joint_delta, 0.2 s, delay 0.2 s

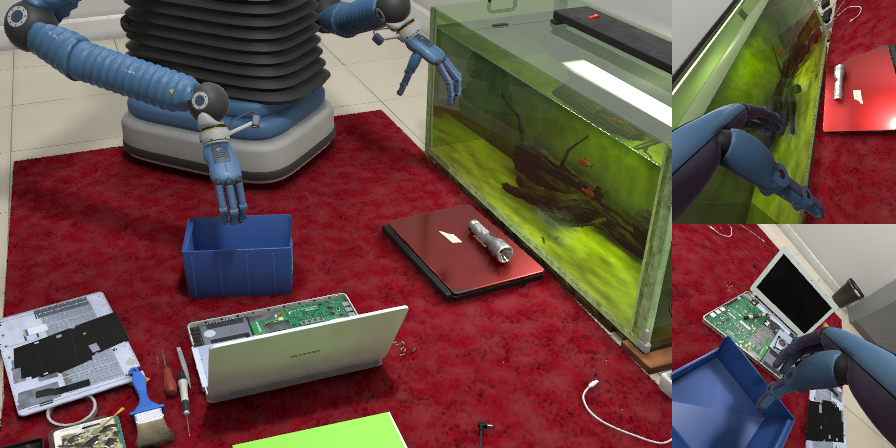R joints -11 38 14 111 10 -58 60, 438 -630 208, 0 4 -100, 69 -72 -3, 47, tips 15 4 143, 23 65 142, 6 66 142, -10 66 138. L joints 30 7 -39 109 -14 -82 39, 630 -33 292, 0 0 -100, -100 0 0, 116, tips 15 27 139, 23 -111 142, 6 -111 142, -11 -112 137. Torso joints 70. Camera 1350 -1913 1067, -40 77 -50, 89 45 -2

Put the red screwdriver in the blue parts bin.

R560457532427460437575478t500517501i500494500m500494500r500494500
